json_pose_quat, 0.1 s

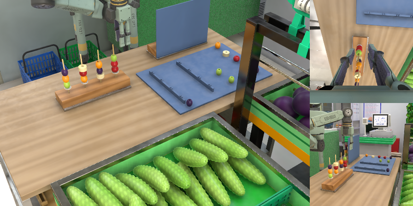R 593 -12 216, 0 0 -100, 94 35 0, 37. Base. Camera 1928 -241 934, -76 21 -61, 27 96 -1
{"arm": {"position": [0.593, -0.012, 0.216], "rotation": [0.001, 0.570, 0.821, 0.001], "gripper": 0.037}, "base": [0.000, 0.000, 0.000]}

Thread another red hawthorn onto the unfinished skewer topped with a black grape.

{"arm": {"position": [0.591, 0.054, 0.200], "rotation": [-0.008, 0.590, 0.807, 0.015], "gripper": 0.041}}
